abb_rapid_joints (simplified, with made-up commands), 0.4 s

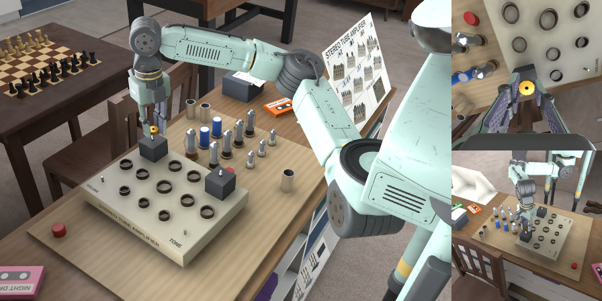R joints 49 102 -78 86 101 -103 -121, 773 -45 163, 0 0 -100, 33 95 0, 25. Torso joints 602. Base. Camera 170 595 785, 40 -67 -62, -84 -54 4
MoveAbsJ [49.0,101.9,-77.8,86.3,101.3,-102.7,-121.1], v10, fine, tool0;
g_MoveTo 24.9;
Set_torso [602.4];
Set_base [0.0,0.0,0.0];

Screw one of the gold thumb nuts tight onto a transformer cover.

MoveAbsJ [48.4,101.1,-78.4,84.7,100.1,-102.4,-122.4], v40, fine, tool0;
g_MoveTo 15.7;
Set_base [-0.2,-0.1,0.0];
